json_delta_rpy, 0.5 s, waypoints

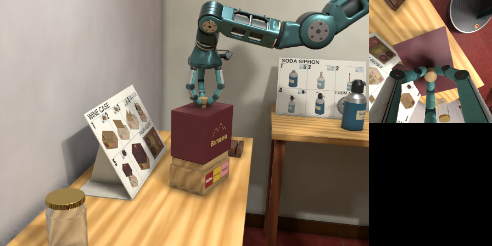R 516 330 263, -1 0 -100, -83 56 0, 20, tips 0 -18 151, 16 9 151, -16 9 151. Base. Camera -303 1185 537, 69 -66 -28, -68 -73 2

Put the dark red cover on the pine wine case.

{"arm": {"position": {"x": 0.5, "y": 0.9, "z": -11.4}, "rotation": {"roll": 0.3, "pitch": -0.6, "yaw": 0.5}, "grip": 0.04, "thumb": {"thumb_x": 0.0, "thumb_y": 19.0, "thumb_z": -10.2}, "index": {"index_x": -23.0, "index_y": -15.0, "index_z": -16.0}, "middle": {"middle_x": 23.0, "middle_y": -16.0, "middle_z": -15.9}}, "base": {"forward": -0.2, "left": 0.0, "turn_left": 0.0}}
